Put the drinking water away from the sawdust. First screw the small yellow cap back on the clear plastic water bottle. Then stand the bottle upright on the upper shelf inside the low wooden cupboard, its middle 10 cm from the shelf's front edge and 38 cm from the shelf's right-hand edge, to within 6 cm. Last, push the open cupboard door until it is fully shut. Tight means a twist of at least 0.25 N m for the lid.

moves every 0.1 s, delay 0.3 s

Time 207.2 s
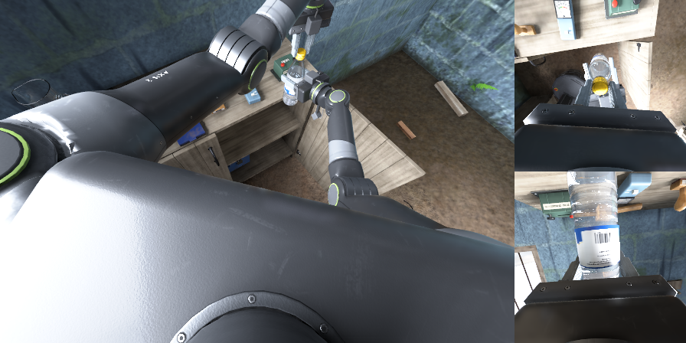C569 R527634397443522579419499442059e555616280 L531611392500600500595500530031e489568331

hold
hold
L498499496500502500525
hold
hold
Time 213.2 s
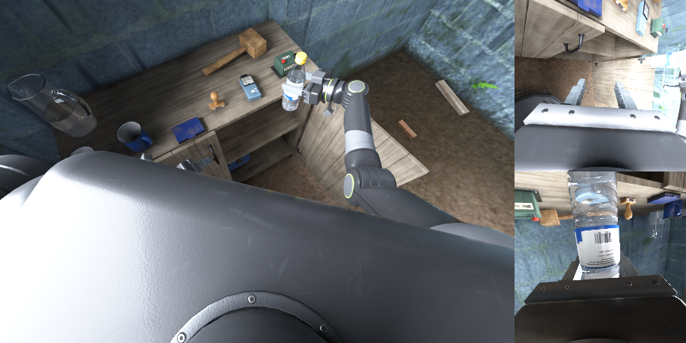C569 R524630386416522549449498414059e565612286 L456650315537569562568434533056e423614208

R500523498e500520501 L500525498e502522501
R500522498e500519501 L500523499e501522501
R501519499e501519501 L500520499e500521502
R501519499e501519502 L500520499e500521502
R500519499e500519501 L500520498e501522501
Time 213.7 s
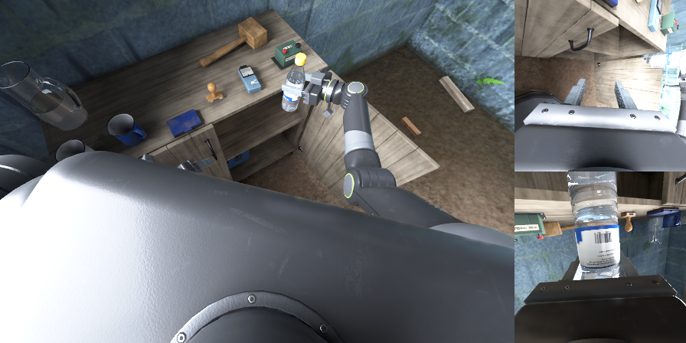C569 R524631386416522549449498414059e564613286 L457652315537569562568434532056e423615208

R500519498e500520501 L500520499e501522501
R500517498e500520501 L500519499e500522502
R501518499e500520501 L500519499e500522502
R501519499e501520501 L500520499e501522502
R501518499e500520501 L501520499e501522502
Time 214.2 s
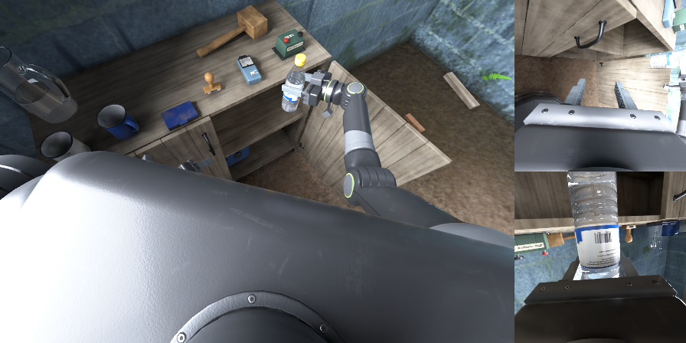C569 R524632386416522549449498414059e565612286 L456652315537569562568434532056e423614208

R500519498e500520501 L501520499e501522501
R500519498e500520501 L500519499e500521501
R500518499e500519501 L500519499e500521501
R500519499e500519501 L500520499e501521501
R500519499e500519501 L500520499e501521501
